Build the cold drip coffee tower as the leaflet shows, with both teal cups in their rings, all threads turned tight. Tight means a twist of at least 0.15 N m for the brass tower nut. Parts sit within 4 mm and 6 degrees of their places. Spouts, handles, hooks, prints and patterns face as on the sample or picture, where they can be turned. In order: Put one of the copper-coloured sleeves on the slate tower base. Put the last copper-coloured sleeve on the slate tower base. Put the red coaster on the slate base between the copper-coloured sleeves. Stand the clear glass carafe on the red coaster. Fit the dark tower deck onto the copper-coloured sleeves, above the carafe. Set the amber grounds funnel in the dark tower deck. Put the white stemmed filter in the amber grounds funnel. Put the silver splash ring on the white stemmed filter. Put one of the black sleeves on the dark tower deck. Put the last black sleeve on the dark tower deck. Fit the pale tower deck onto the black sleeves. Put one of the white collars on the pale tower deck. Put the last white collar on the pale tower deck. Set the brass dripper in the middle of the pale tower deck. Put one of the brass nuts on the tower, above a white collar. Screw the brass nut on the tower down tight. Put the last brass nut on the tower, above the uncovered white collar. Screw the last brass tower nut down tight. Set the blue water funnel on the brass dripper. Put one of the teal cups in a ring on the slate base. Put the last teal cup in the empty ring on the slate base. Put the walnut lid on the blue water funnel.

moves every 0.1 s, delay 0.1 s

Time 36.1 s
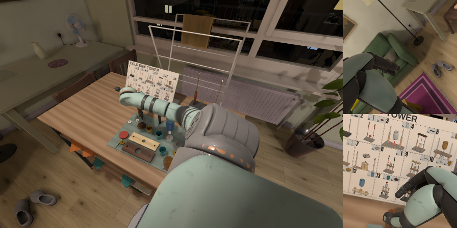C546 R450638414460584537568500573018t512519604i513561606m505536562e518603347 L359545216500600500589500454080t513510603i518411604m503410605e406531142 E437546

R502499500
hold
hold
hold
R501504499
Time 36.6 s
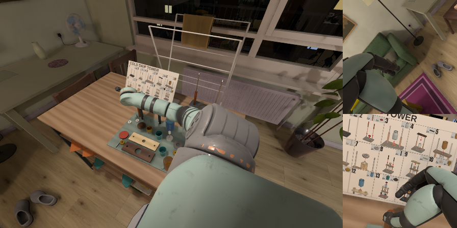C546 R450638414460584537568500573018t512519604i513561606m505536562e518603347 L359545216500600500589500454080t513510603i518411604m503410605e406531142 E437546

R501511499
R501517499499500499500
R500521499
R500520499
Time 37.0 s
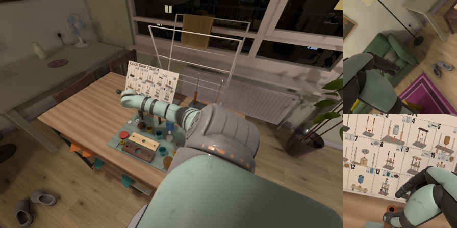C546 R450643414460584537568500573018t512519604i513561606m505536562e517604346 L359545216500600500589500454080t513510603i518411604m503410605e406531142 E437546

R501516499
R501510499
R501504499
Re501498502
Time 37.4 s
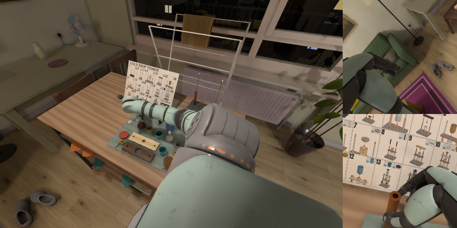C546 R450651414461584537568500573018t512519604i513561606m505536562e516606345 L359545216500600500589500454080t513510603i518411604m503410605e406531142 E437546

hold
hold
Rt500502500i500496500
Rt500505500i500494500
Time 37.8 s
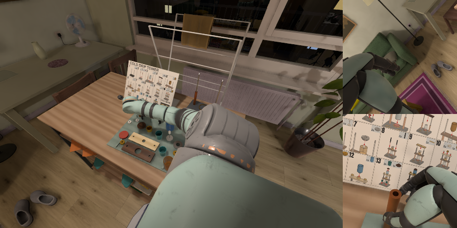C546 R450651414461584537568500573018t512519604i513561606m505536562e516605345 L359545216500600500589500454080t513510603i518411604m503410605e406531142 E437546

Ri500494500
Rt500504500i500494500
Rt500504500i500494500
Ri500494500
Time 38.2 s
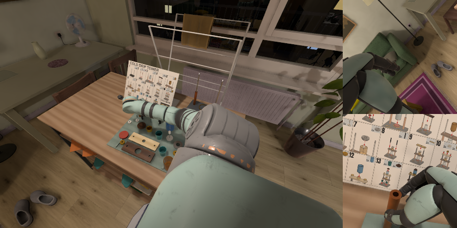C546 R450651414461584537568500573010t513523604i513554606m505536562e516605345 L359545216500600500589500454080t513510603i518411604m503410605e406531142 E437546

Rt500504500i501493500
Rt500502499i501495498
Rt501507498i502492497m500500498
Rt501513496i502489495m500500497
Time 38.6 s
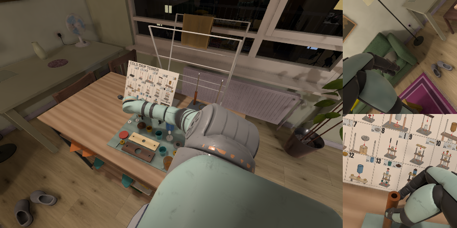C546 R450651414461584537568500573006t513524605i513550606m505536562e516605345 L359545216500600500589500454080t513510603i518411604m503410605e406531142 E437546

hold
Rt501514496i501489496m500500497
hold
Rt502513496m500500497
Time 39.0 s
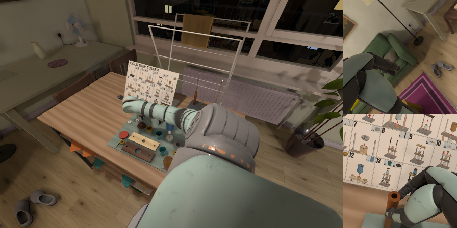C546 R450651414461584537568500573005t513525604i514549605m505537559e516605345 L359545216500600500589500454080t513510603i518411604m503410605e406531142 E437546

Ri502488496
R501497500
R501490500m500500498
R501480499
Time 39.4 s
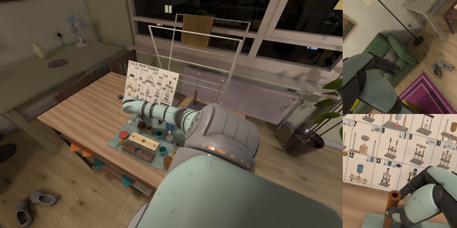C546 R450651414461584537568500573005t513526604i513549606m505537556e516605345 L359545216500600500589500454080t513510603i518411604m503410605e406531142 E437546

R501466499
R501453499m500500498e505492507
R505448499e505491508
R511448500501502500500e506492506
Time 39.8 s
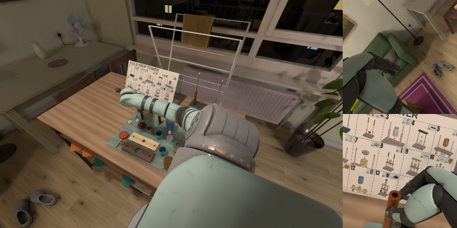C546 R450637414460584537568500573005t513526604i513549606m505537555e518603347 L360545216500600500589500454080t513510603i518411604m503410605e406531142 E437546

R520452501501504500500m500501499e508496503
R529457501500505500500e507505496
R537463501500507500500e508508493
R542467502500508500500e507509492
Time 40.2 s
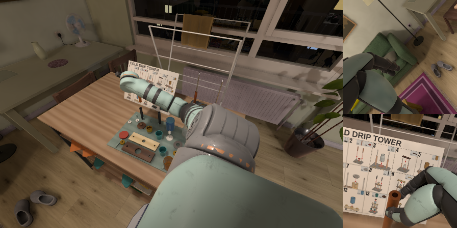C546 R458617414462584539571500570005t513526604i513549606m505538553e522602348 L359545216500600500589500454080t513510603i518411604m503410605e406531142 E437546

R544470502500509500500e505510491
R546474502500509500500e506508493
R547476502501509500500t500511496i502487495e504508493
R548478502501509499500e501508492
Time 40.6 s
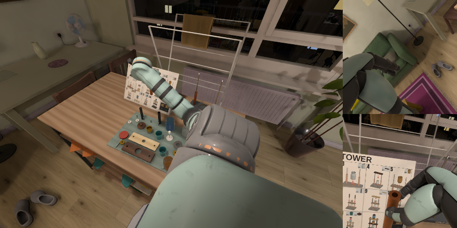C546 R477604416466584543579500561005t513526604i513549606m505538553e525606345 L359545216500600500589500454080t513510603i518411604m503410605e406531142 E437546

R549479501500510499500e503505495
R549480501500510500500e507501499
R549482502500510500500
R550482502500510499500e502500499
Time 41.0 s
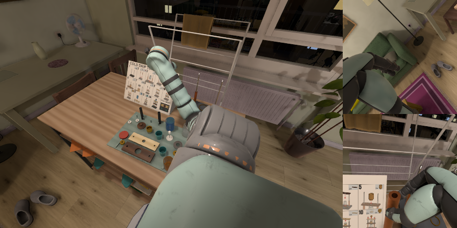C546 R498594416472583548586500550005t513526604i513549605m505538553e527608343 L359545217500600500589500454080t513510603i518411604m503410605e406531142 E437546

R551483502500510499500e504499500
R550485502500510500500e511496502
R551486502500510500500
R551486502500510500500
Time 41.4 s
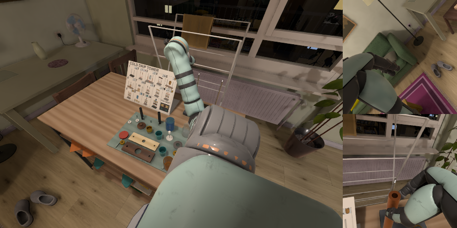C546 R520588418479583551593500538005t513526604i513549605m505538553e530607343 L359545217500600500589500454080t513510603i518411604m503410605e405531142 E437546

R551488502501510500500
R551489502501510500500e525491503
R552489502500510499500e528489502
R552490502500509499500e527489501
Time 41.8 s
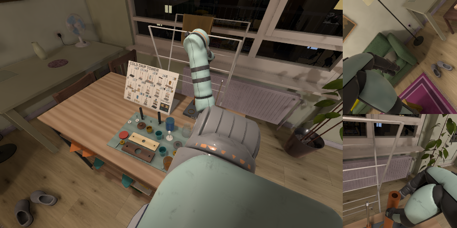C546 R542583419486583554597501524005t513526604i513549605m505538553e539604344 L359545217500600500589500454080t513510603i518411604m503410605e405531142 E437546

R551493502500509500500e527489498
R548496501500509500500e526490497
R540499501501508500500e523492495
R530503501501506500500e518496494
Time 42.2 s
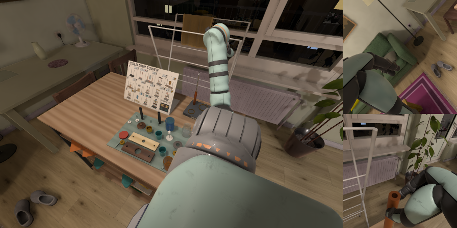C546 R564580420493583555599501510005t513526604i513549605m505538553e550599344 L359545217500600500589500454080t513510603i518411604m503410605e405531142 E437546

R517503500
R507504499500502499500
Rt502513497i502488496
hold
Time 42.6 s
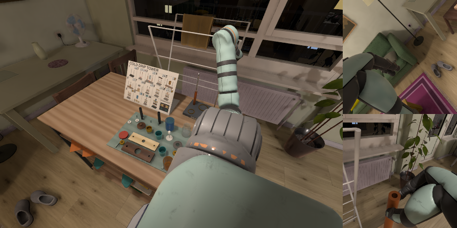C546 R573582421497583556600501504005t513526604i513549605m505538553e555598342 L359545217500600500589500454080t513510603i518411604m503410605e405531142 E437546

hold
hold
hold
hold
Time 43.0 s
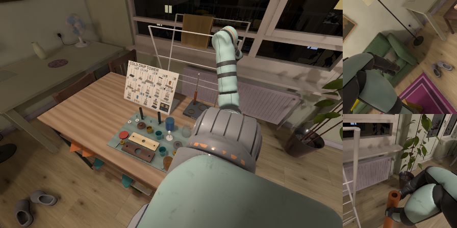C546 R573582421497583556600500504005t513526604i513549606m505538553e555598342 L359545217500600500589500454080t513510603i518411604m503410605e405531142 E437546

R500498498
hold
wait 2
R501499499
R502500499
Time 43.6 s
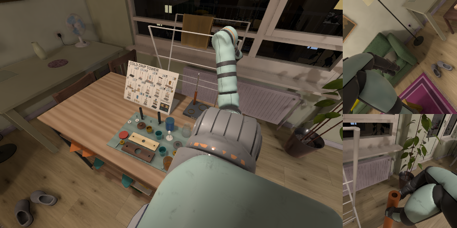C546 R573583420497583556600500504005t513526604i513549606m505538553e555598342 L359545217500600500589500454080t513510603i518411604m503410605e405531142 E437546

hold
hold
hold
R500499499
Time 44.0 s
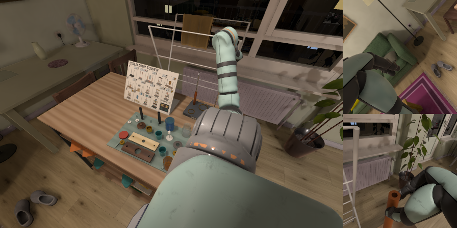C546 R573583421497583556600501504005t513526604i513549606m505538553e555598341 L359545217500600500589500454080t513510603i518411604m503410605e405531142 E437546

R501500499
R501501499
R501502499
R500502499
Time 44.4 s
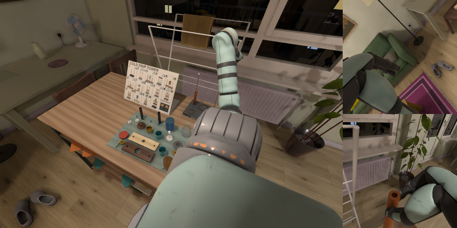C546 R574584421497583556600500504005t513526604i513549606m505538553e556599341 L359545217500600500589500454080t513510603i518411604m503410605e405531142 E437546

R500502499
R500502498
R500502498
R500501499t500512496
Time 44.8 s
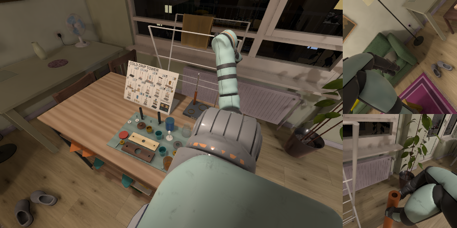C546 R574586421497583556600501504005t513526604i513549606m505538553e556599340 L359545217500600500589500454080t513510603i518411604m503410605e405531142 E437546

hold
hold
hold
R500506498
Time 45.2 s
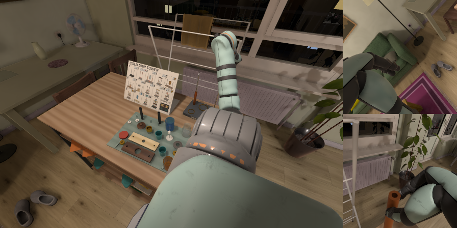C546 R574586421497583556600500504005t513526604i513549606m505538553e556600340 L359545217500600500589500454080t513510603i518411604m503410605e405531142 E437546

R500515498500500499500e507506490
R499522499e510508486
R499528499501500499500
R500536499
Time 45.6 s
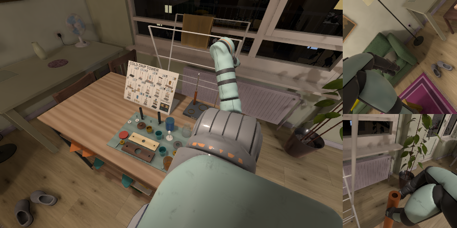C546 R573593421498583555600499504005t512526604i513549606m505538553e559602336 L359545217500600500589500454080t513510603i518411604m503410605e405531142 E437546

R500544498
R500548498e509510480
R500548499e509507482
R501547499e505507485
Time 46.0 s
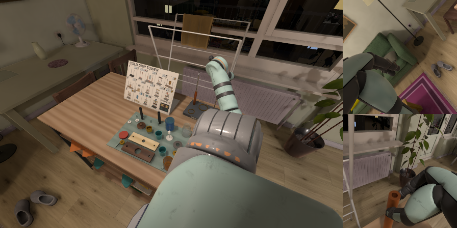C546 R573612421499583556600498504005t512526604i513549606m505538553e562607328 L359545217500600500589500454080t513510603i518411604m503410605e405531142 E437546

R501547499e503507487
R500547498e501506490
R500543498e499505493
R500534499e499503496
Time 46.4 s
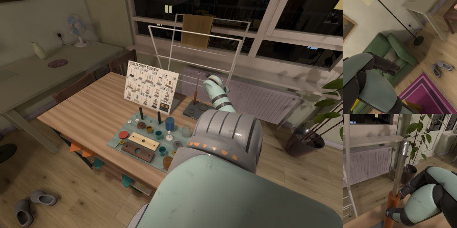C546 R573634421499583556600499504005t512526604i513549606m505538553e563610322 L359545217500600500589500454080t513510603i518411604m503410605e405531142 E437546

R500524499
R500513499
R500506499
hold
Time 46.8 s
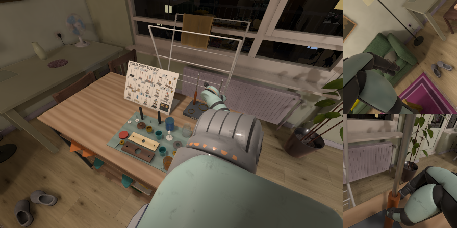C546 R573646420499583556600499504005t512526604i513549606m505538553e562611321 L359545217500600500589500454080t513510603i518411604m503410605e405531142 E437546

hold
R500498499
hold
Rt501509498i501490497
Rt500503499i500497499
R500497499t500499500i500501500
Rt500499500i500501500
R501497499t500498500i500501500
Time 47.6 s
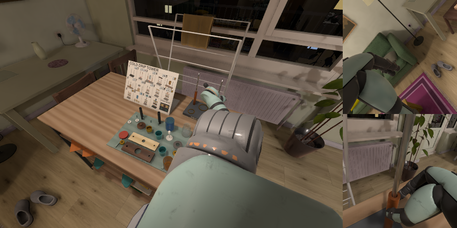C546 R573647421499583556600499504007t512525604i513551606m505538553e562611321 L359545217500600500589500454080t513510603i518411604m503410605e405531142 E437546

R501496499t500498500i500502500
R500495499t500494500i499507500m500500501
R500488499t500493500i499509499m500500503
R499481499t500496500i500507499m500499506
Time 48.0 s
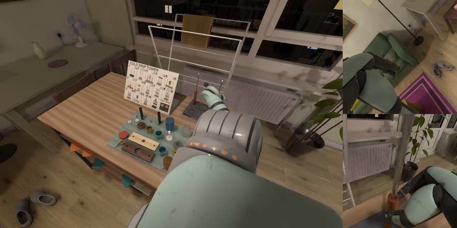C546 R573645420499583556600499504014t512521604i513556606m505538553e562611321 L359545217500600500589500454080t513510603i518411604m503410605e405531142 E437546

R498477496499499500500i500503500m500499503
R495476491499498500500m500498504
R485481478498497500500m500500505e501507486
R475488466496495499500e498512478
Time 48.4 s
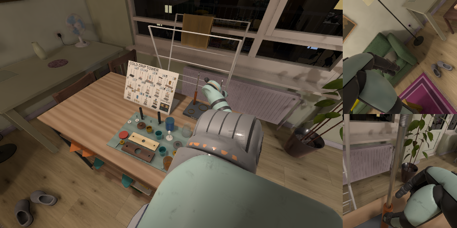C546 R571636417497583555600499506018t512518604i512561606m505536559e562612320 L359545217500600500589500454080t513510603i518411604m503410605e405531142 E437546

R469493462495494499500m500500502e493515475
R464497462494493500500m500500501e488516476
R460499464494493500500e484516480
R457500468494493499500e480516483
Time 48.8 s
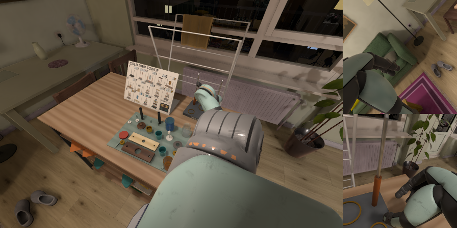C546 R557634401493587548599499516018t512518604i512560606m505536562e560618310 L359545217500600500589500454080t513510603i518411604m503410605e405531143 E437546

R454502472493492499500e476515488
R452502476493492499500
R451503480494492498500
R449504483494491498500
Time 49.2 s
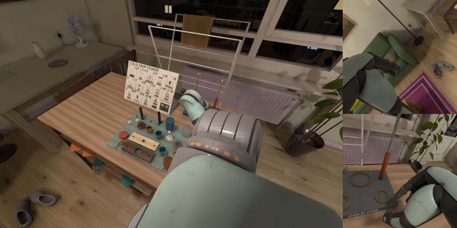C546 R536635390490591540596499527018t512518604i512560606m505536562e550624304 L359545217500600500589500454080t513510603i518411604m503410605e405531143 E437546

R448504486493492499500e467508501
R448504489494492499500
R448505492494492498500
R448506494494492498500
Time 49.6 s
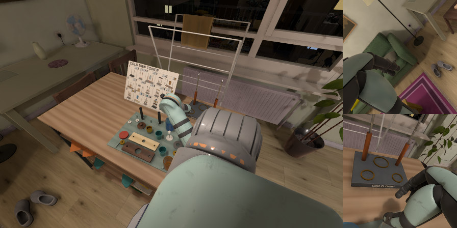C546 R513637384489595530592499539018t512518604i512560606m505536562e535628304 L359545217500600500589500454080t513510603i518411604m503410605e405531143 E437546

R448507496494492498500e466500508
R449506497495492498500e469498510
R448507497495492498500e468496510
R448508498495492498500e467494510
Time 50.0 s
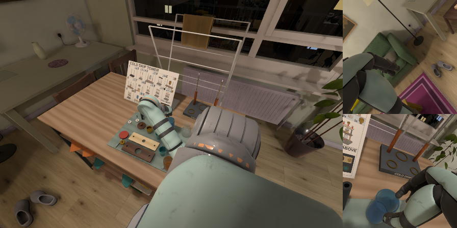C546 R490641382490597520587499550018t512518604i512560606m505536562e520628308 L359545217500600500589500454080t513510603i518411604m503410605e406531143 E437546

R449508498495492498500e468492510
R449509498495492498500e469491511
R449510497495492498500e469489512
R449511496496493497500e469487512
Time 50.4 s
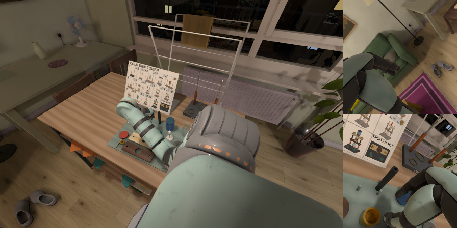C546 R467645381492599512580499560018t512518604i512560606m505536562e506625312 L359545217500600500589500454080t513510603i518411604m503410605e406531142 E437546

R450513495496493497500
R451515494495492498500
R453518493496492498500
R457521492496493498500
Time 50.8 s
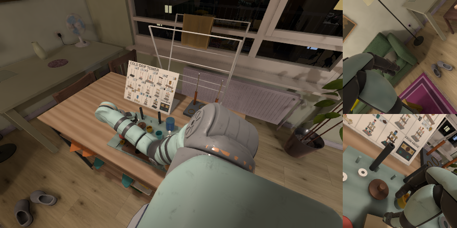C546 R444652378497600504573499568018t512518604i512560606m505536562e492618317 L360545216500600500589500454080t513510603i518411604m503410605e406531142 E437546

R469521493497495499500
R481519495498497500500
R491514497499498500500
R497507498
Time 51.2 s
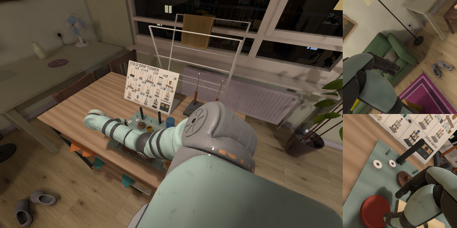C546 R432661375500600501568499573018t512518604i512560606m505536562e482610320 L360545216500600500589500454080t513510603i518411604m503410605e406531142 E437546

hold
R501500500
hold
hold
